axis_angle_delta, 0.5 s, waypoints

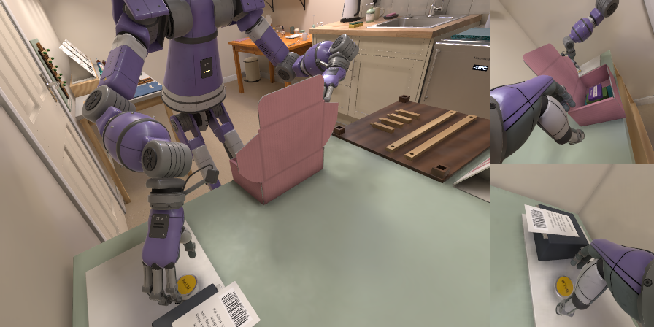R 580 -461 839, 0 0 -100, 63 -77 0, 76, tips 15 1 125, 21 92 125, 4 93 125, -13 92 121. L 460 137 922, 9 -33 -94, -25 91 -34, 46, tips 15 -16 124, 21 -77 125, 4 -77 125, -13 -78 121. Base. Camera 906 -501 1261, -68 48 -56, 64 75 -14

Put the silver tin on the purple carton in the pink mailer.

right position: 0.0 -0.1 -3.7; rotation: -0.64 -0.76 0.15 0.2; gripper: 7.4; thumb: 0.0 0.1 0.0; index: 0.0 0.0 0.0; middle: 0.0 -0.2 0.0; ring: 0.0 0.0 0.0
left position: 0.0 0.0 0.0; gripper: 4.6; thumb: 0.0 -0.1 0.0; middle: 0.0 0.0 0.0
base: 0.0 0.0 0.0
